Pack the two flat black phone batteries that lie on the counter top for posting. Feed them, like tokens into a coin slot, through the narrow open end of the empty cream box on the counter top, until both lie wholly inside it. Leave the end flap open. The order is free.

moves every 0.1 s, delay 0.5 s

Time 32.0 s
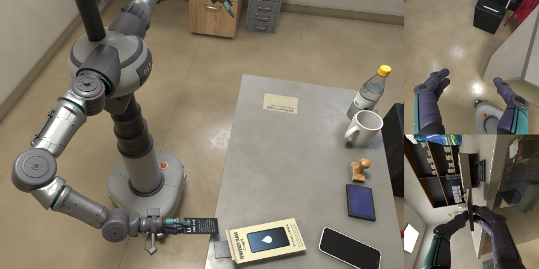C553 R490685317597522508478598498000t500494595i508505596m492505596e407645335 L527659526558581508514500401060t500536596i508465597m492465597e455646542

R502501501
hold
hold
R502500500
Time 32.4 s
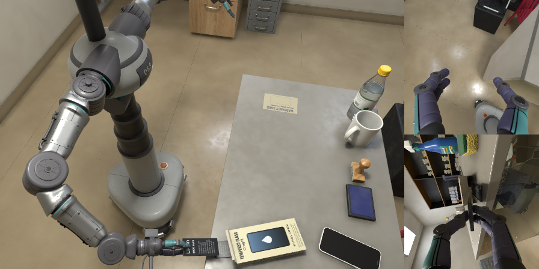C553 R491686307596526509474597497000t500494595i508505596m492505596e413647334 L527659526558581508514500401060t500536596i508465597m492465597e455646542

R506501500501500501500
R511502501501501501500
R515503502
R517503502501501500500
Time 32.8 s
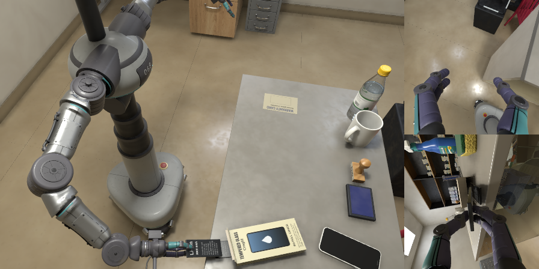C553 R492687307596526509475597497000t500494595i508505596m492505596e415647334 L527659526558581508514500401060t500536596i508465597m492465597e455646542

R518503502
R519503502
R519503502
R518502502
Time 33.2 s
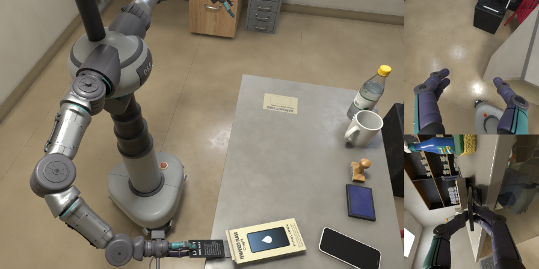C553 R495688307596526509474596498000t500494595i508505596m492505596e417648334 L527659526558581508514500401060t500536596i508465597m492465597e455646542

R516501502
R511500501
R507500500t500513493i500489495m500490495
Rt500504498i500496498m500496498
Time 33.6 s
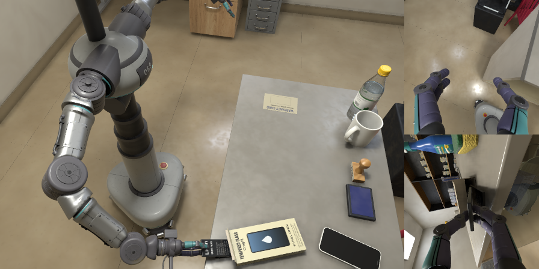C553 R503689308596526508474596499000t500494595i508505596m492505596e423650333 L527659526558581508514500401060t500536596i508465597m492465597e455646542

Rt500499500i500501500m500501500
hold
Ri500501500m500501500
Rt500499500i500501500
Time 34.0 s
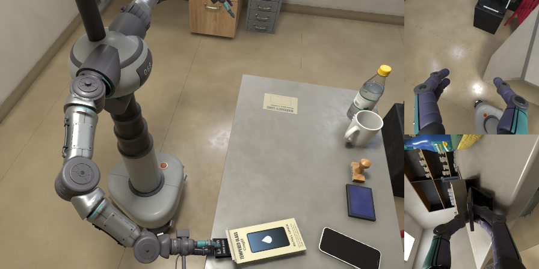C553 R509690308596526508474596499000t500494595i508505596m492505596e429652334 L527659526558581508514500401060t500536596i508465597m492465597e455646542

Rt500497500i500503500m500503500
hold
Rt500499500
Rt500501500
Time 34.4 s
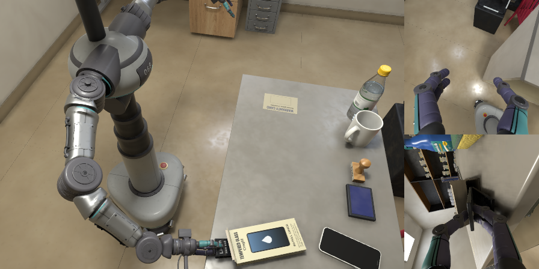C553 R510690308596526508474596499004t500492595i508507597m492507597e430652334 L527659526558581508514500401060t500536596i508465597m492465597e455646542

R496500500t500501500
R477500498t500498500i500503500m500503500
R459499496t500499500i500502500m500501500
R468499497500500501500t500495501i500505500m500504500
R489499499t500498501i500501500m500501500
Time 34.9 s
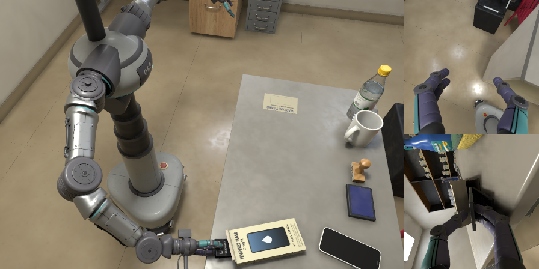C553 R510690308596526508474596499009t500489595i508509597m492510597e430652334 L527659526558581508514500401060t500536596i508465597m492465597e455646542

R501499500500499502500t500495501i500504500m500504500
R504498500499498502500t500499500i500501500m500501500
R504498499499497502500t500496500i500504500m500504500
R505498499499497503500t500499500i500501500m500501500
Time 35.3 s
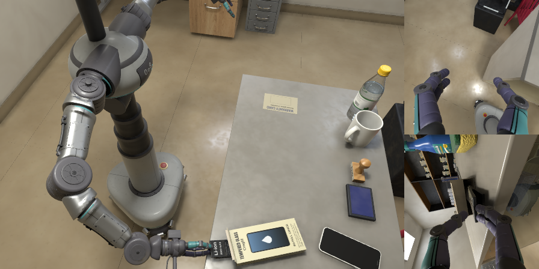C553 R501690307596526508474596499011t500489595i508511597m492511597e423650333 L527659526558581508514500401060t500536596i508465597m492465597e455646542

R505497499500497503500t500496500i500503500m500504500
R505497500500497503500t500499500i500501500m500501500
R505497500499497503500t500496500i500504500m500504500
R505497500499497503500t500494500i500507500m500506500
